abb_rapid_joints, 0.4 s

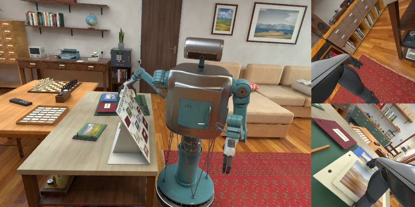R joints -41 0 123 92 75 -88 -37, -199 -590 853, 0 -1 -100, 40 -92 1, 96, tips 15 -23 116, 21 118 116, 4 117 118. L joints 6 11 -13 144 1 -108 17, 368 195 760, -17 0 -99, -99 0 17, 96, tips 15 12 123, 21 -106 124, 4 -106 125. Torso joints 199. Base. Camera 1285 31 1388, -91 -22 -36, -26 96 6
T_ROB_R: MoveAbsJ [-41.4,-0.1,122.9,92.4,74.7,-88.3,-36.6], vmax, fine, tool0;
T_ROB_R: g_MoveTo 96.0;
T_ROB_R: Set_thumb [15.0,-22.7,116.3];
T_ROB_R: Set_index [20.9,117.9,116.1];
T_ROB_R: Set_middle [4.1,116.9,117.8];
T_ROB_L: MoveAbsJ [6.0,10.6,-13.0,143.9,1.3,-107.9,17.1], vmax, fine, tool0;
T_ROB_L: g_MoveTo 96.0;
T_ROB_L: Set_thumb [15.1,12.0,123.1];
T_ROB_L: Set_index [21.2,-105.7,124.2];
T_ROB_L: Set_middle [4.1,-106.2,125.3];
Set_torso [198.9];
Set_base [0.0,0.0,0.0];

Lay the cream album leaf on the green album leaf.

T_ROB_R: MoveAbsJ [-41.2,0.2,122.4,94.1,74.3,-88.3,-34.7], vmax, fine, tool0;
T_ROB_R: Set_thumb [15.0,-18.7,118.2];
T_ROB_R: Set_index [21.3,111.6,118.8];
T_ROB_R: Set_middle [4.1,114.6,118.5];
T_ROB_L: MoveAbsJ [6.0,10.6,-13.0,143.8,1.3,-107.9,17.1], vmax, fine, tool0;
Set_base [-0.1,0.1,0.0];
